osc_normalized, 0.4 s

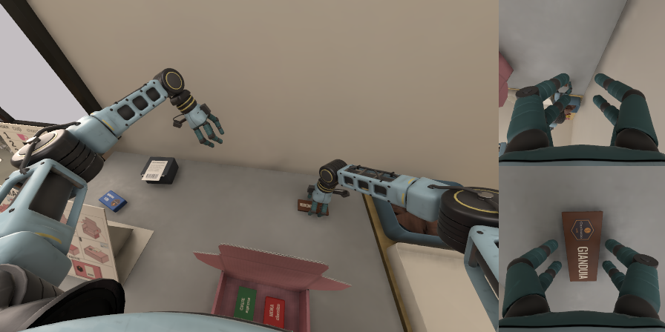R 534 -187 824, 0 0 -100, -100 2 0, 65, tips 19 -41 131, 19 40 131, -19 41 131, -19 -40 131. L 597 226 1071, 6 -49 -87, 98 18 -4, 35, tips 19 26 131, 19 -25 131, -19 -25 131, -19 26 131. Base. Camera 132 15 1481, 65 12 -75, 19 -98 0

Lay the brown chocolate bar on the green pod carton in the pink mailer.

[-0.003, 0.003, -0.011, 0.000, 0.005, 0.000, 0.12, 0.000, 0.033, 0.000, 0.000, -0.030, 0.000, 0.000, -0.030, 0.000, 0.000, 0.030, 0.000, 0.000, 0.000, 0.000, 0.000, 0.000, 0.000, 0.37, 0.000, 0.000, 0.000, 0.000, 0.000, 0.000, 0.000, 0.000, 0.000, 0.000, 0.000, 0.000, 0.000, 0.000, 0.000]
